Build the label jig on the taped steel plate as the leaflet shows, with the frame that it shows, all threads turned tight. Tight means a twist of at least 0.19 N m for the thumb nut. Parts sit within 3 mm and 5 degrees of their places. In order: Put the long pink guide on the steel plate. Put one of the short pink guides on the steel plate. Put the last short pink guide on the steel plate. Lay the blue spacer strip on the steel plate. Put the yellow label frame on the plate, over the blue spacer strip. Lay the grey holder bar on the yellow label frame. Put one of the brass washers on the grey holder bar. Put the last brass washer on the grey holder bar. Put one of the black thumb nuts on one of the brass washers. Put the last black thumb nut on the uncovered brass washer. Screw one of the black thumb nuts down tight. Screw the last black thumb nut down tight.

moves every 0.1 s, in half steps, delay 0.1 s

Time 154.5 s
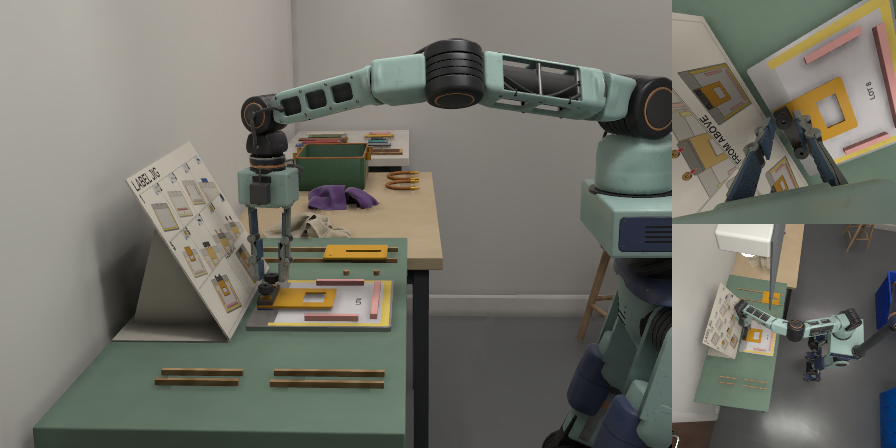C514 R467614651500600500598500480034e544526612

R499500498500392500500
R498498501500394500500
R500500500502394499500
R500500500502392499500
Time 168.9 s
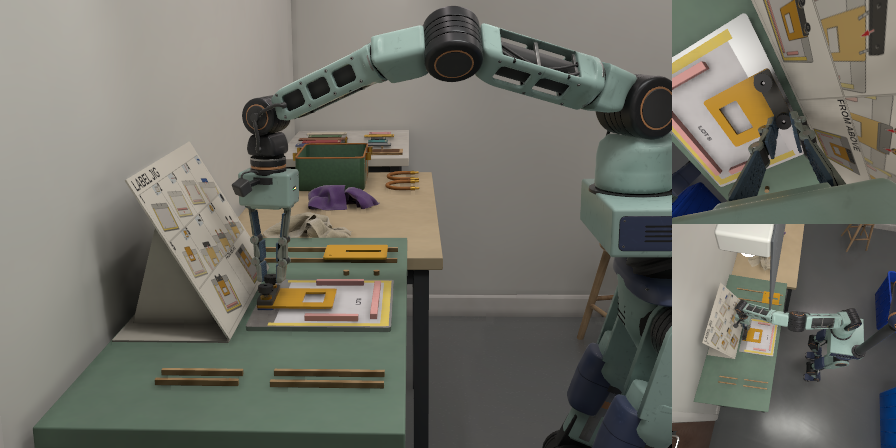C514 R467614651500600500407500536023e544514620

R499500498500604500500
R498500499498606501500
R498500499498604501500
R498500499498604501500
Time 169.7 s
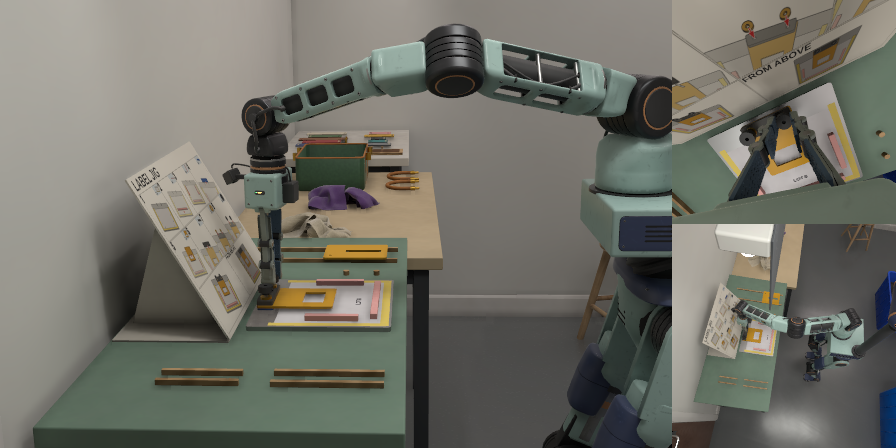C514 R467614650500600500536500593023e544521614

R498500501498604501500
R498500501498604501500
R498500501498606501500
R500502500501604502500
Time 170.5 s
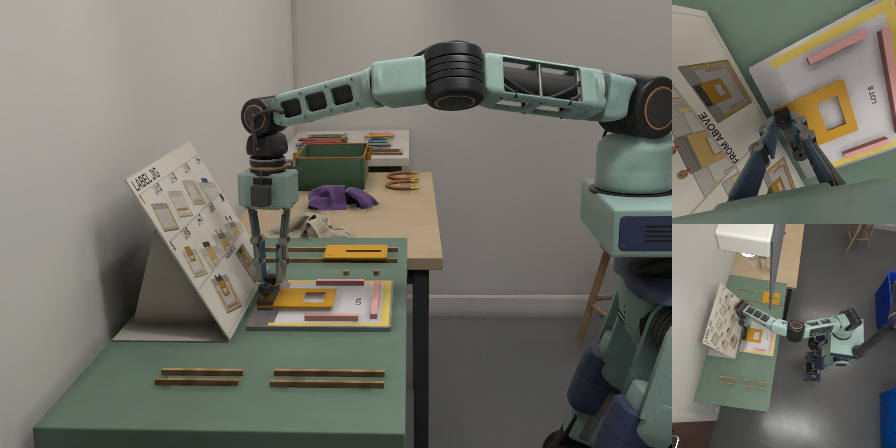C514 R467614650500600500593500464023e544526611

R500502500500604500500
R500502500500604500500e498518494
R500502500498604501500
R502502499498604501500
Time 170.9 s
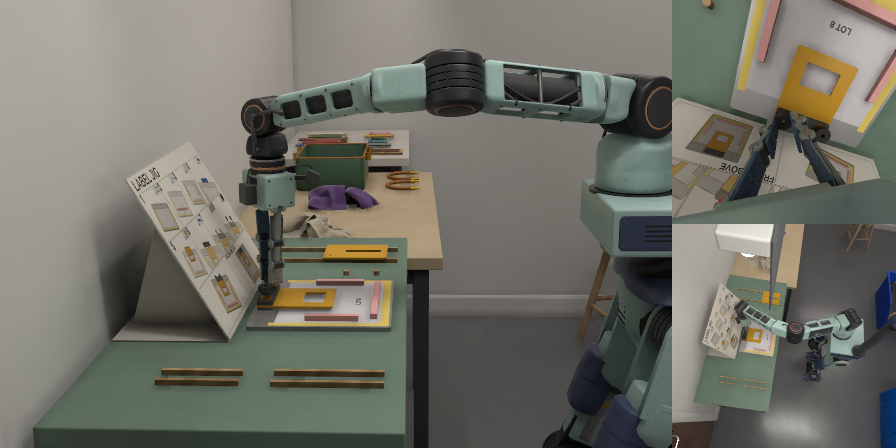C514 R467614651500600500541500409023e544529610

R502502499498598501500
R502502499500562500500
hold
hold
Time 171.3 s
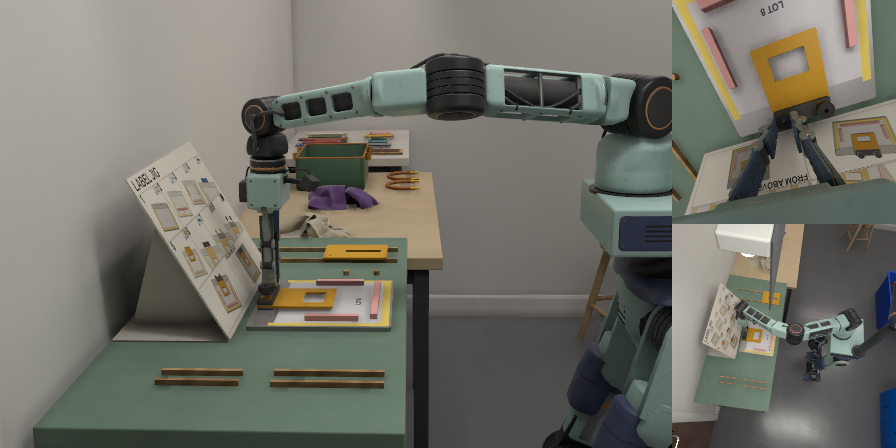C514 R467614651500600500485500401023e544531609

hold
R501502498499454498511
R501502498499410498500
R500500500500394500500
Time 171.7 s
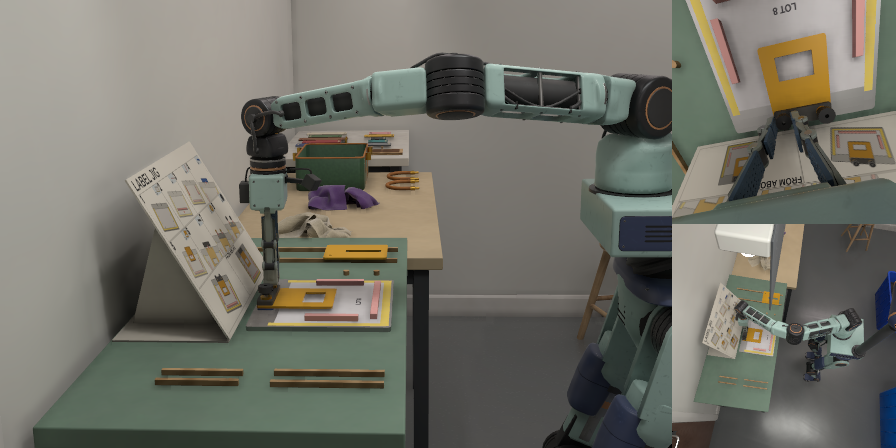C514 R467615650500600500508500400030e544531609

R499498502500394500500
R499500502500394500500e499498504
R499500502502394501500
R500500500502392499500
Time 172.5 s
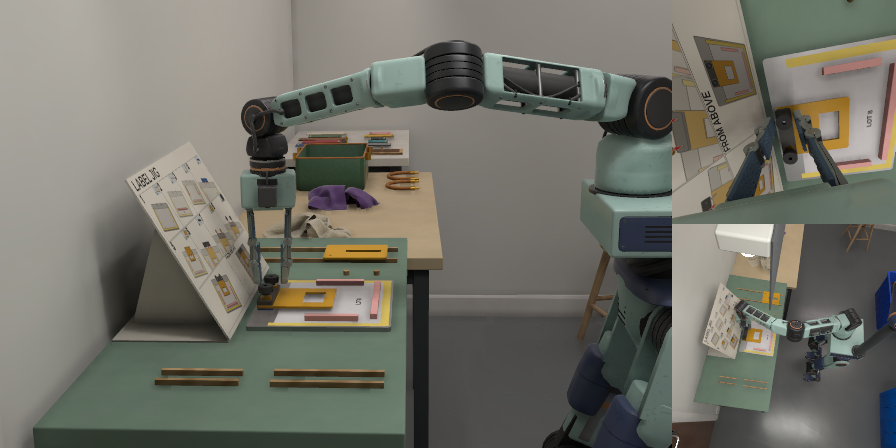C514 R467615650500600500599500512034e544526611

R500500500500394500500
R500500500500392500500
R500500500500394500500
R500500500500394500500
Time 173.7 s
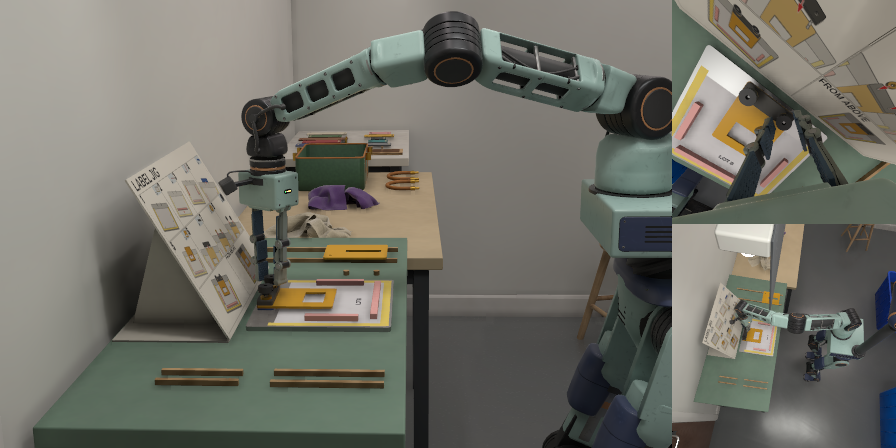C514 R467615650500600500418500557034e544516618

R500500500500394500500
R500500500500394500500
R501500502500394500500
R500500500500394500500
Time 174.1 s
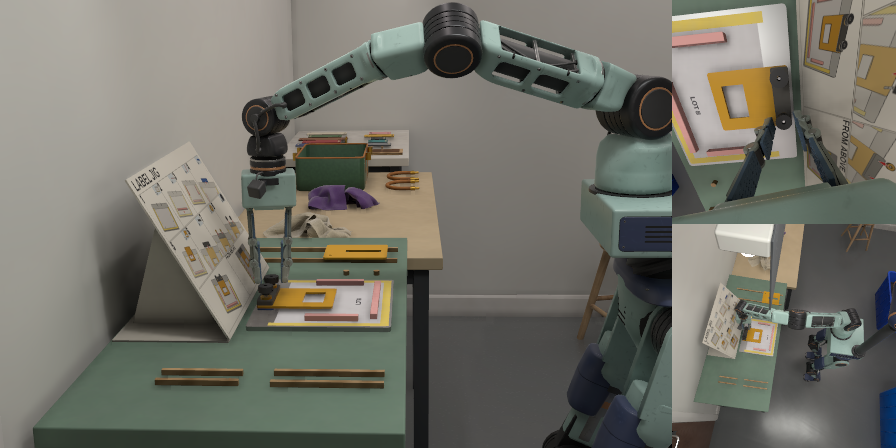C514 R467615650500600500402500481034e544513622

R500498500500404500466
R500500500500452500500
R499500498500510500500
R500500500500560500500
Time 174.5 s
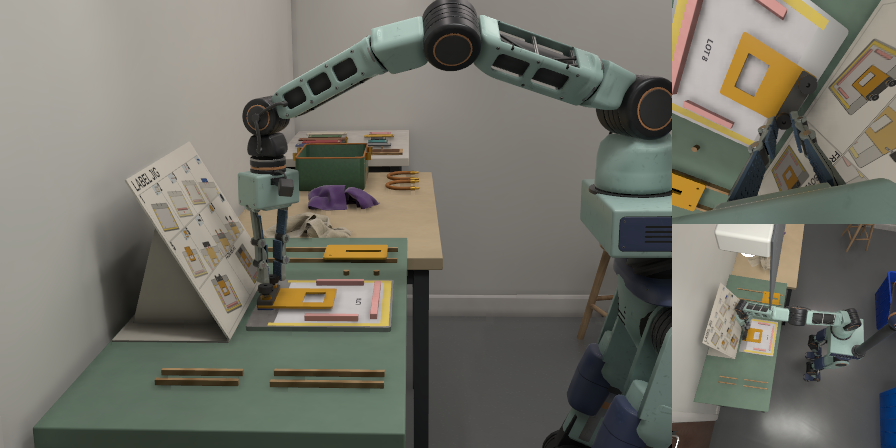C514 R467615650500600500423500436024e544510625

R500500500500592500500
R500500500500606500500
R499500498498610501500
R499500498498608501500
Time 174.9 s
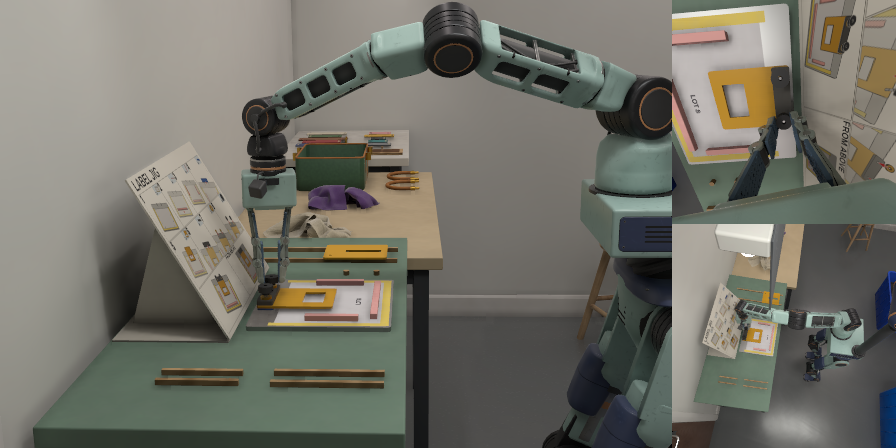C514 R467615651500600500400500499023e544513622

R499500498500608500500
R499500498500606500500
R499500498500606500500
R498500499498606501500
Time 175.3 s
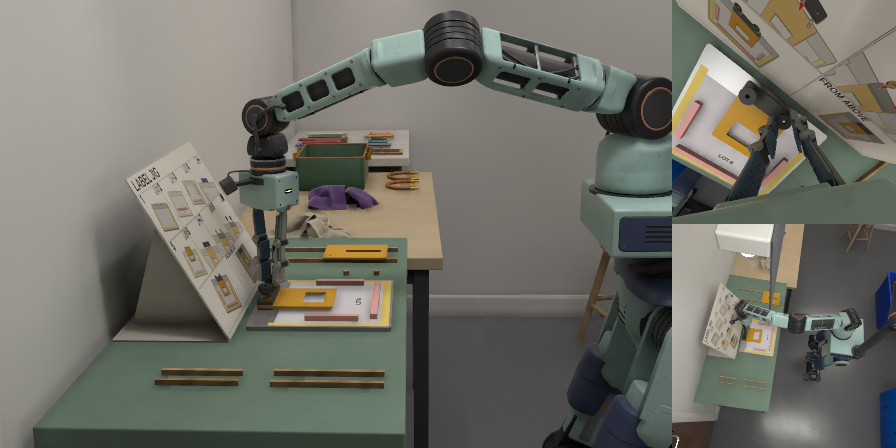C514 R467615651500600500431500572023e544516618

R498502499498608501500
R498502499498606501500
R498502499500608500500
R498502499500608500500e500522485
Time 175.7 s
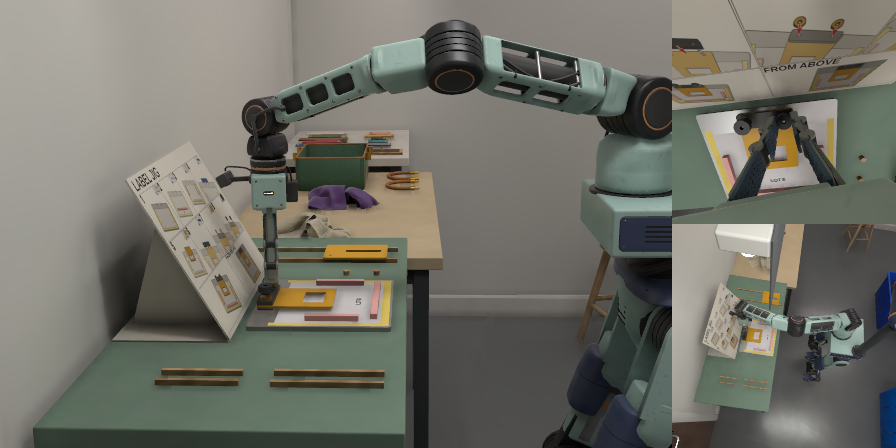C514 R467615650500600500504500600023e544519615

R498502499498608501500
R498502501498608501500
R498502501498608501500
R500502500498608501500
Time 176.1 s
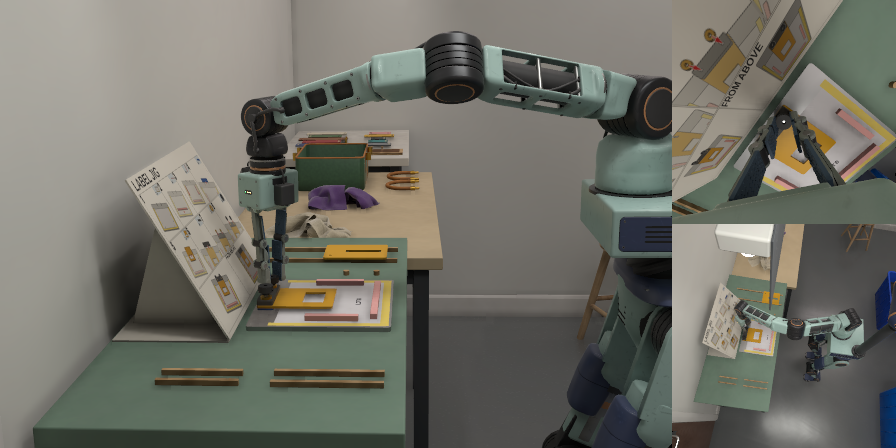C514 R467615650500600500575500566023e544523613

R500502500500608500500
R500502500500608500500
R500502500501604502500
R500502500500586500500
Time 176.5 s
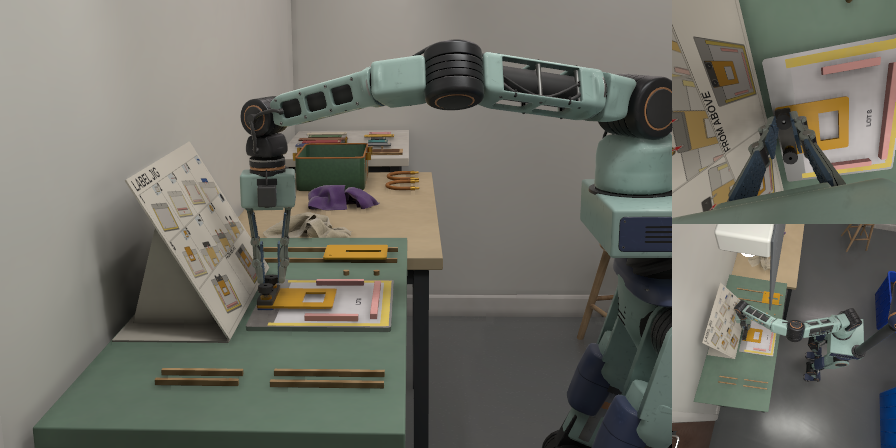C514 R467615650500600500600500491023e543526612

R500502500498564501500
R500502500498556501500
R500502500500550500500
R500502500500532500500
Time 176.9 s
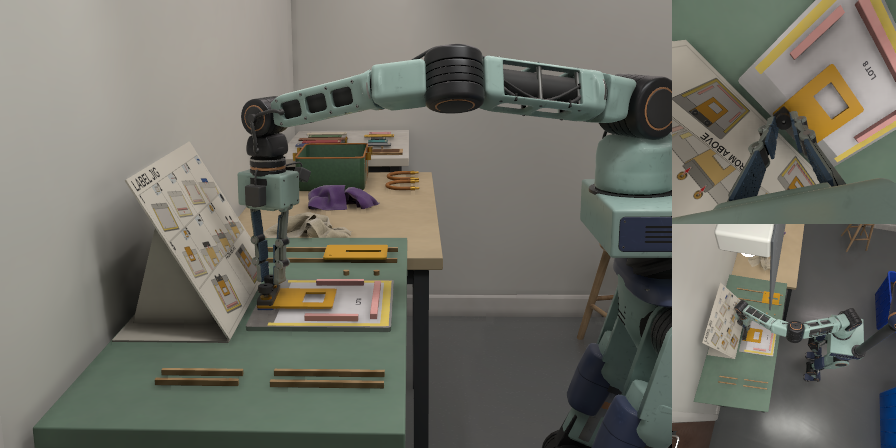C514 R467615650500600500584500445023e544527611

hold
hold
R500502500500502500510
hold
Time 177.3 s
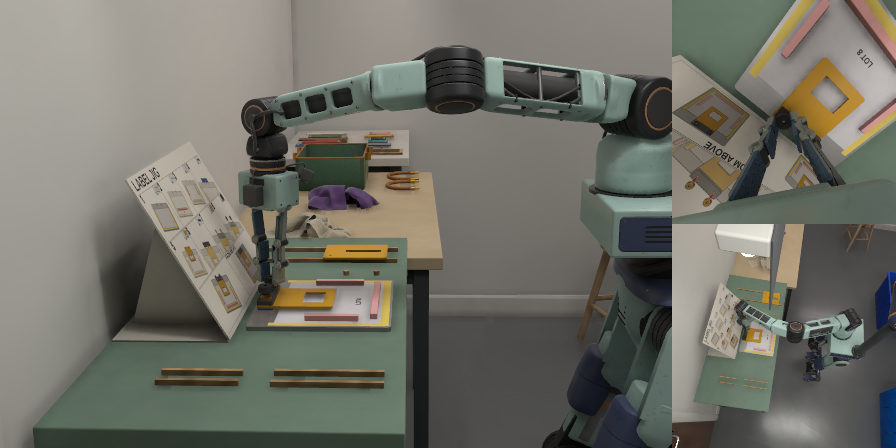C514 R467615650500600500578500438023e544528610

hold
hold
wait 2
R500494500500458500504
R500488500500416500500
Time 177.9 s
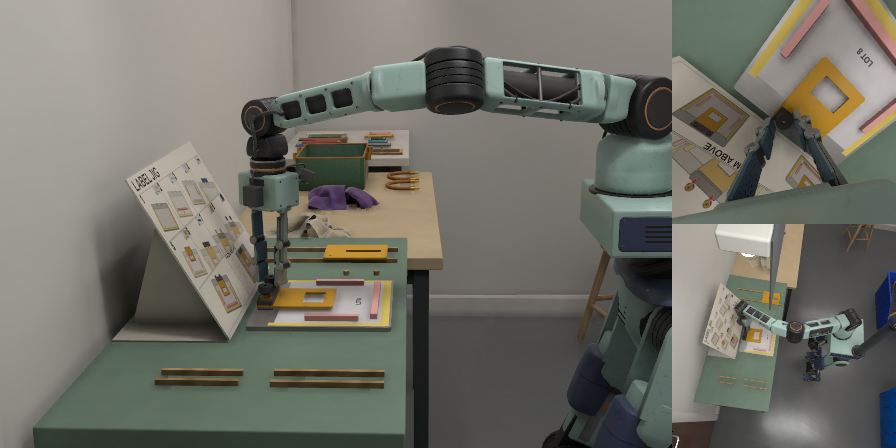C514 R467615650500600500578500437033e544528610

R500486500502400499500e502486501
R499488498502398499500e504490499
R500488492500400500500
R499486490500400500500
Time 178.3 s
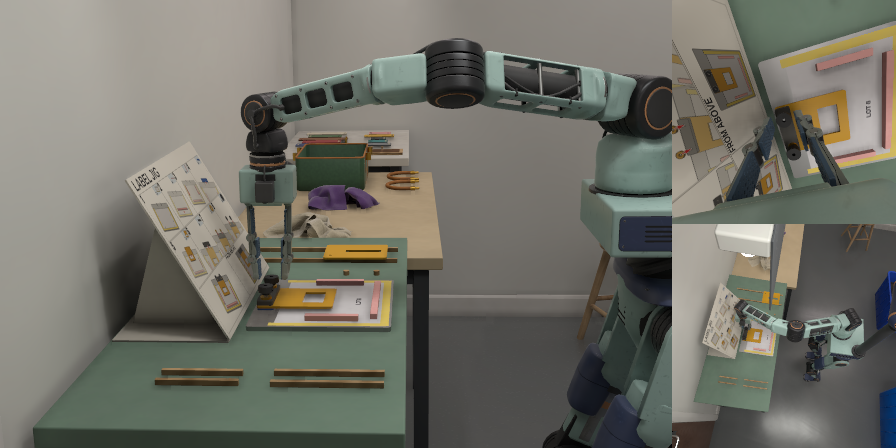C514 R467612650500600500600500501037e544525611

R498486486500400500500
R499490482502398499500
R499496477502400499500
R498498471500400500500
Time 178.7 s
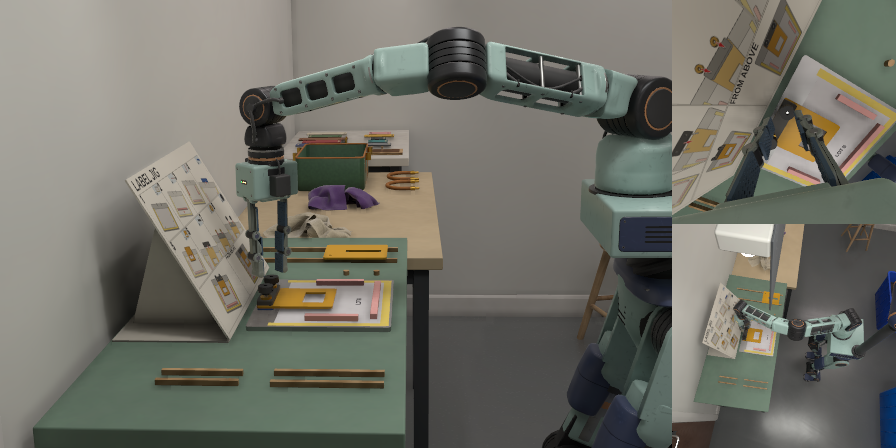C514 R467610647500600500572500569037e545521611

R497500470500398500500
R498500471500400500500
R497500470500398500500
R498500471500400500500
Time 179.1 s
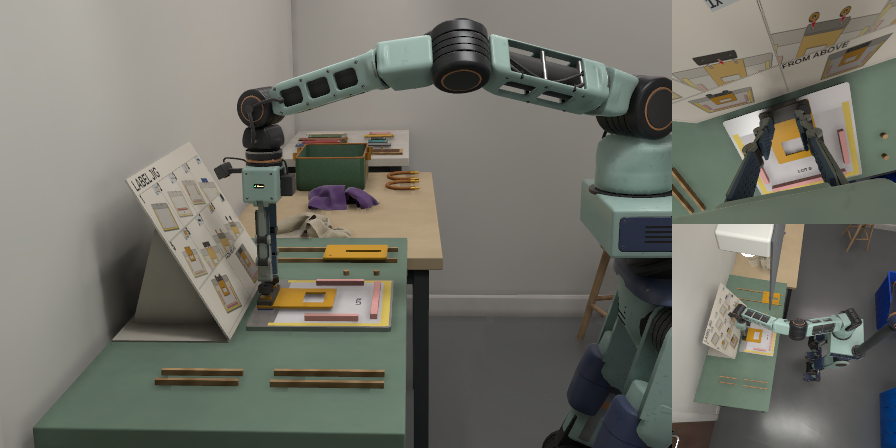C514 R466610641500600500504500600037e546518611

R496502474500400500500
R498504480500400500500
R500508485500400500500
R499510490500400500500
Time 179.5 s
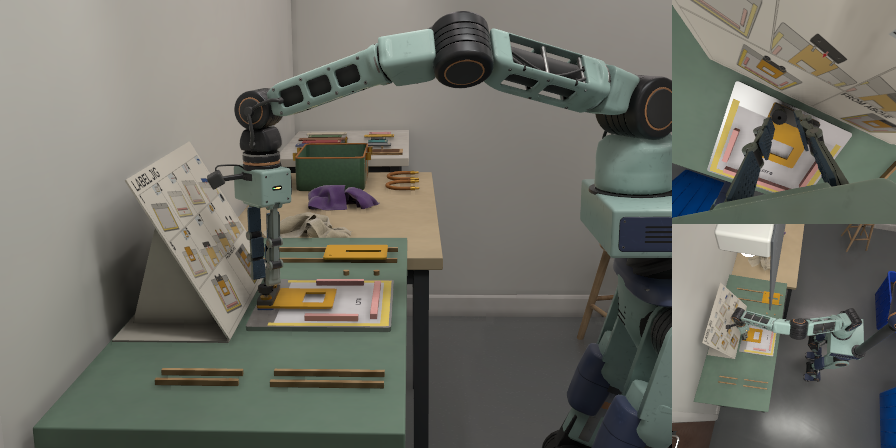C514 R466610635500600500434500575037e546516611

R500510492500402500500
R499508496501400502500
R500508500501400502500
R501508502500406500500
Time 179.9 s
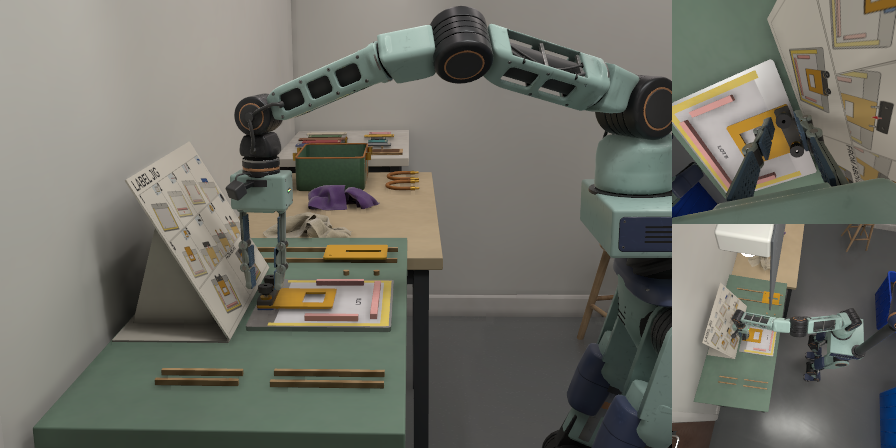C514 R466612634500600500401500510037e546514613

R500506500500442500500
R499500498500478500500
hold
hold
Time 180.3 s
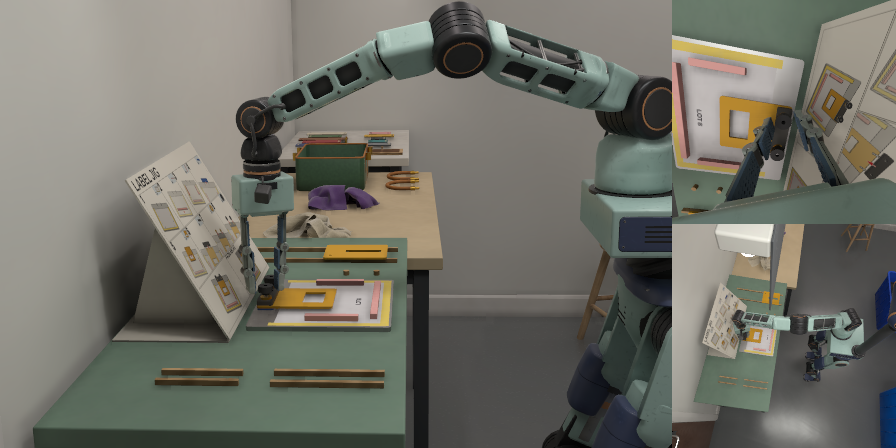C514 R466613633500600500406500465037e546513615

R501502502500502500496
R502502499
hold
R500500500500502500467
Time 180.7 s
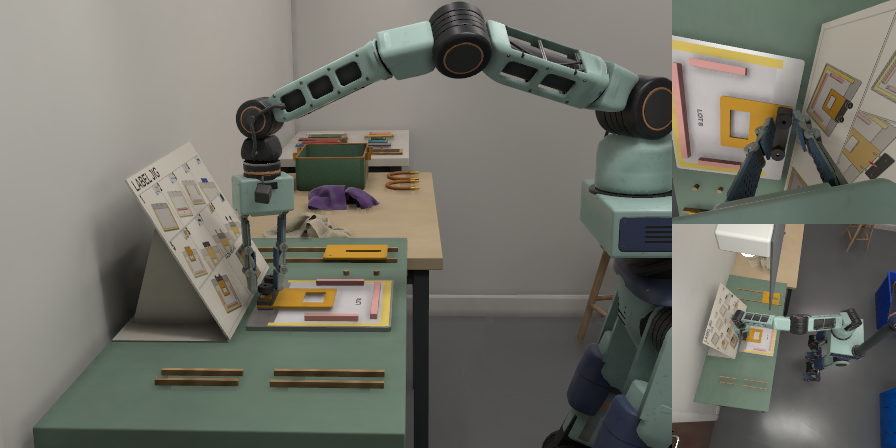C514 R466614634500600500406500466033e546513615

R500500500500514500500
R500500500500532500500
R500500500500564500500
R500500500500592500500
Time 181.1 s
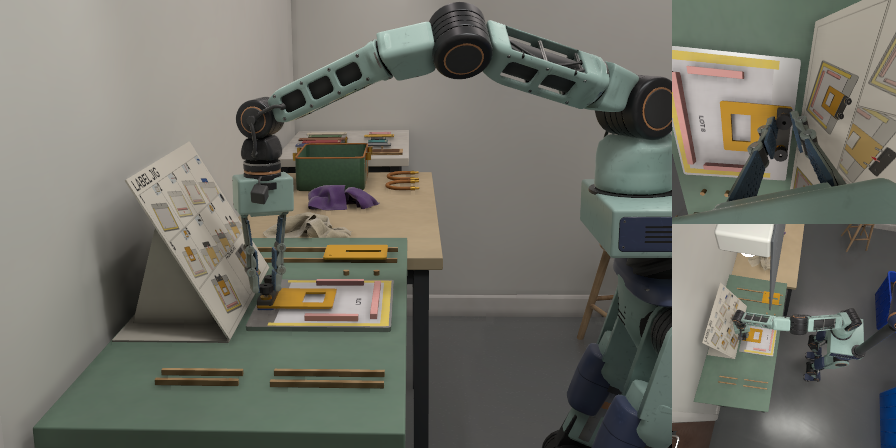C514 R466614633500600500403500476025e546513614

R500500500500604500500
R500500500500606500500
R500500500500606500500
R502502499498604501500
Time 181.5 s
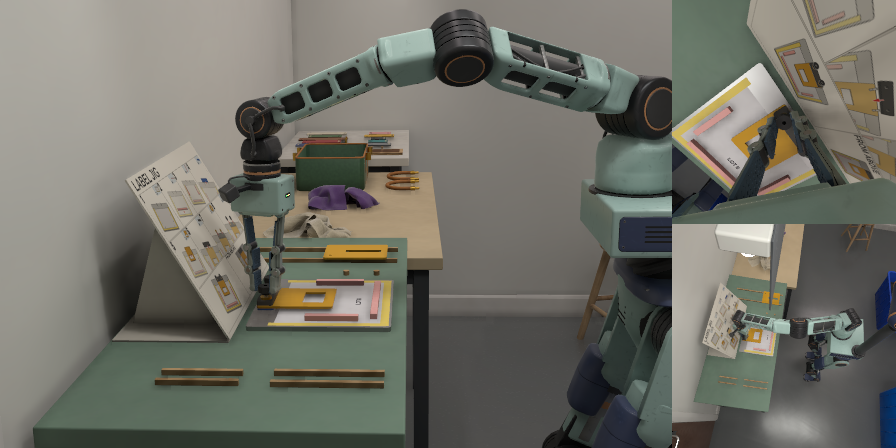C514 R466614633500600500413500549025e546516611

R502502499498606501500
R502502499499606498500
R502502499499608498500
R502502499498606501500
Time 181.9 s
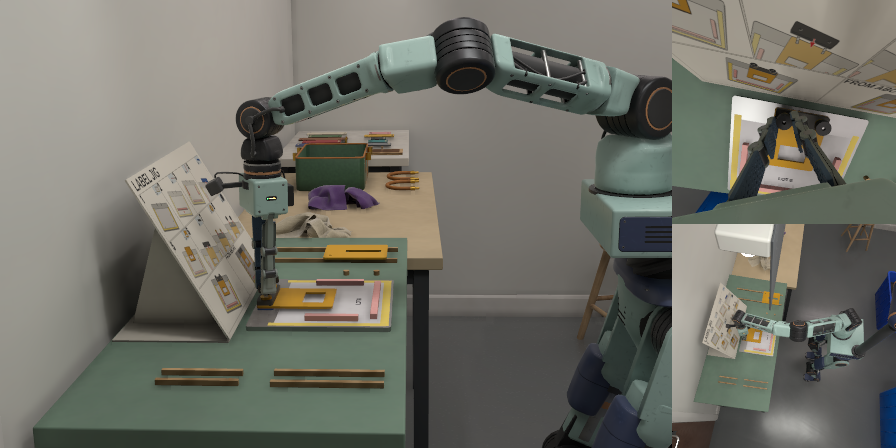C514 R466614634500600500473500596025e547519608

R502502499498606501500
R501502498498606499500
R501502498498608499500
R501502498498608499500
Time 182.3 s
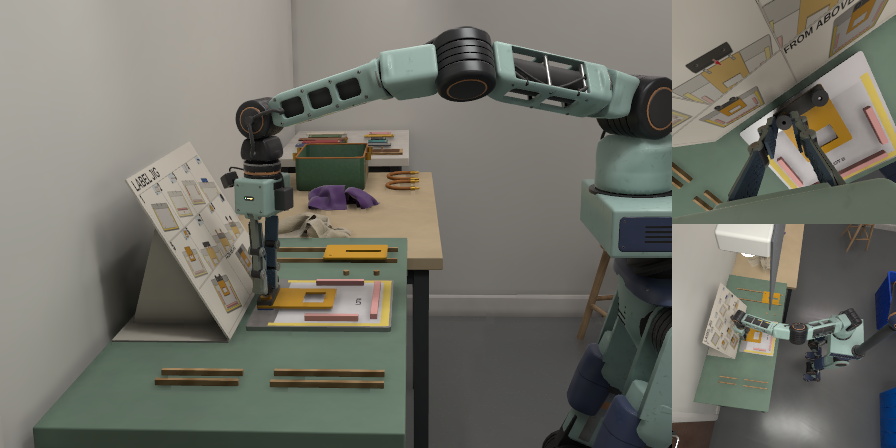C514 R466614634500600500550500586025e547522606

R501502498498606501500
R501502498498606501500e500520487
R501502498498606499500
R501502498499604498500
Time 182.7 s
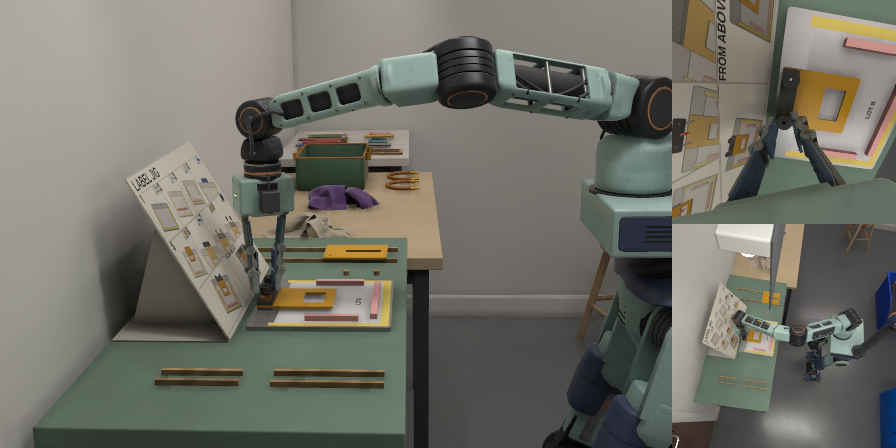C514 R466614634500600500597500523025e547526604

R501502498500608500500
R501502498498606501500
R501502498498606501500
R501502498498606499500
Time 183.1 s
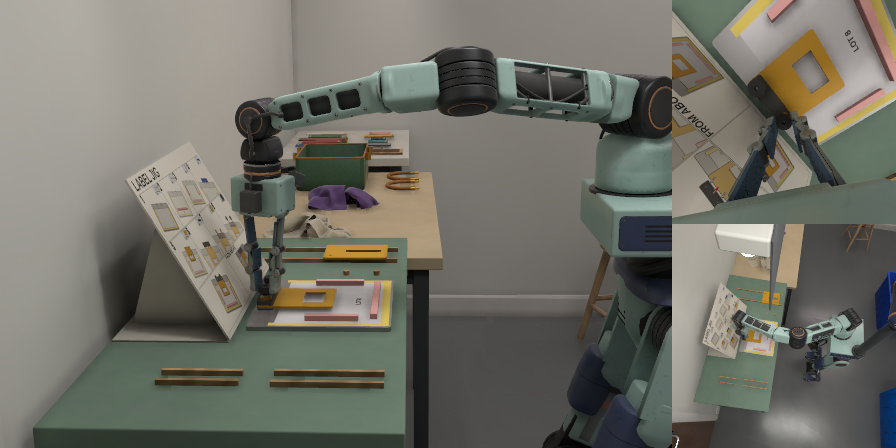C514 R466614634500600500584500446025e547528603

R501502498498608499500
R501502498498598501500
R501502498500560500500
R499502498499522498500
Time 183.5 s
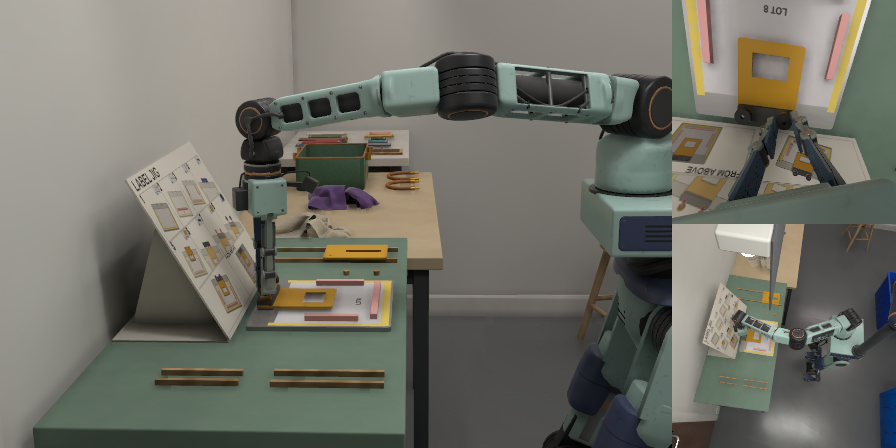C514 R466614634499600500523500403025e547530602

hold
hold
R501502498500458500510
R501502498500414500509
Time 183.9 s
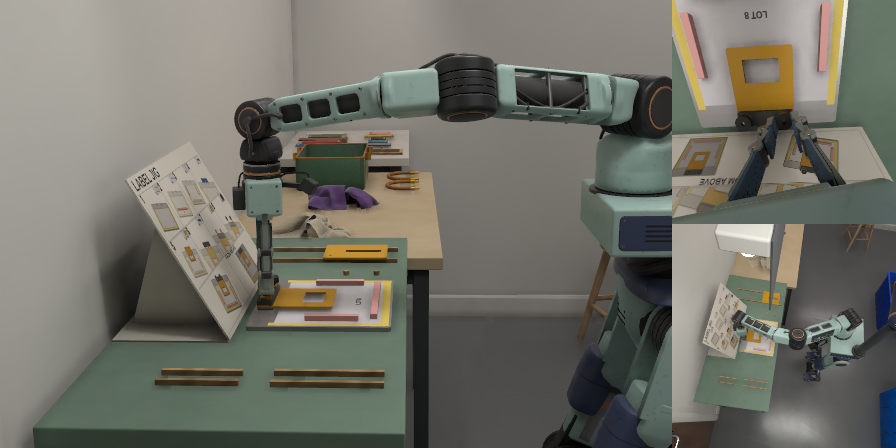C514 R466614634500600501513501401024e547531602

R499502498500396500500
R499500502500396500500
R499498502500396500500e499494504
R500498500500398500500
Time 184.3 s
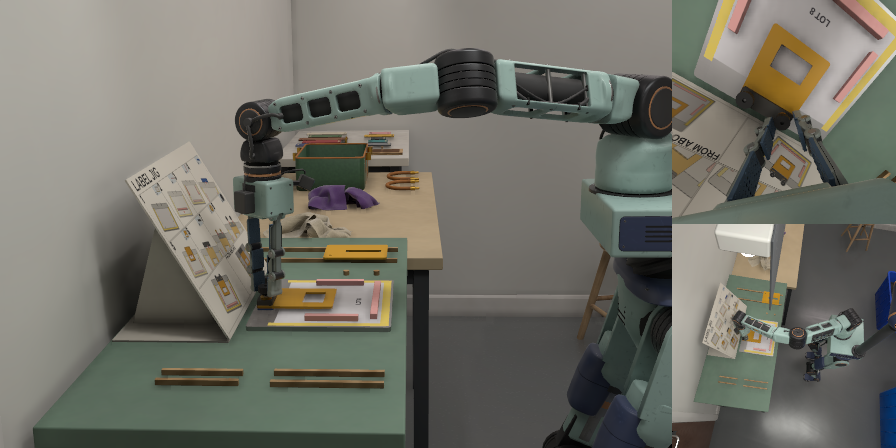C514 R466614633500600500574500433034e547528603

R500500500502398499500
R499500502502398499500
R500500500500396500500
R500500500500398500500
